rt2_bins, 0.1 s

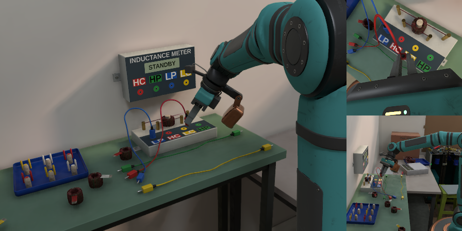R 665 -259 90, 45 30 -84, 57 -82 1, 13. Camera -65 363 488, 74 -56 -37, -63 -78 -6

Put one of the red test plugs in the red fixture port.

0 137 134 127 129 125 125 254
